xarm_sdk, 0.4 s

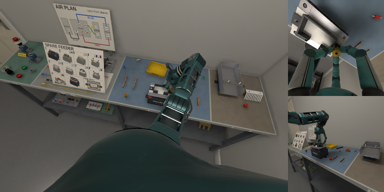R 525 -255 1009, 0 0 -100, -23 -97 0, 22, tips 0 -19 151, 18 10 152, -15 9 152. Base. Camera 98 -12 1688, 51 -8 -86, -16 -99 0
arm.set_servo_cartesian([525.4, -255.2, 1009.3, -179.8, -0.2, -13.5])
arm.set_gripper_position(125)
arm.move_thumb(0.0, -19.4, 151.5)
arm.move_index(17.6, 10.1, 152.5)
arm.move_middle(-15.4, 8.9, 152.2)
base.move(0.0, 0.0, 0.0)

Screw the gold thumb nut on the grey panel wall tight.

arm.set_servo_cartesian([525.1, -254.8, 1009.2, -180.2, 0.0, -63.4])
arm.set_gripper_position(25)
arm.move_thumb(0.0, -11.2, 148.0)
arm.move_index(5.0, 2.6, 145.9)
arm.move_middle(-3.4, 1.9, 145.6)
base.move(0.1, 0.0, 0.0)
